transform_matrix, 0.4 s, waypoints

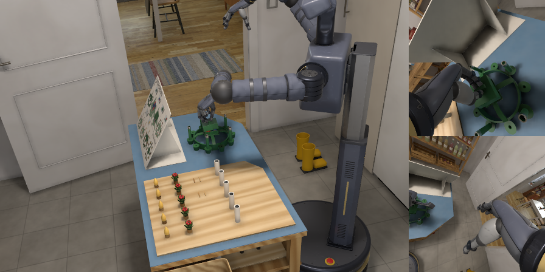R 481 -167 481, 0 0 -100, 100 0 0, 96, tips 15 -12 123, 21 106 124, 4 106 125, -13 107 122, -28 104 102. L 550 113 119, -13 5 -99, -87 -49 9, 6, tips 15 -36 123, 24 -57 125, 6 -57 125, -10 -43 56, -22 -42 51. Base. Camera -154 1746 1161, 35 -77 -54, -93 -36 -8
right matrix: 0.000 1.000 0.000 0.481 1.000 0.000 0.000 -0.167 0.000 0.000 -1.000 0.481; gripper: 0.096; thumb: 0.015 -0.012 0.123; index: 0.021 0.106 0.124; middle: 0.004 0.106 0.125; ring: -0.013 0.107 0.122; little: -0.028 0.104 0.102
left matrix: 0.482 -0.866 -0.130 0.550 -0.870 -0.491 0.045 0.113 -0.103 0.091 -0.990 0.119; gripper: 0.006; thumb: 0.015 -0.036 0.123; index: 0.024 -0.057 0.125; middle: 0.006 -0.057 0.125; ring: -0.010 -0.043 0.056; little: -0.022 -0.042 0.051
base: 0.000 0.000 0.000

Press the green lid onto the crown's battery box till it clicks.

left matrix: 0.483 -0.868 -0.114 0.543 -0.870 -0.490 0.042 0.115 -0.093 0.079 -0.993 0.118; gripper: 0.000; thumb: 0.018 -0.061 0.112; index: 0.021 -0.043 0.119; middle: 0.005 -0.046 0.118; little: -0.021 -0.041 0.052
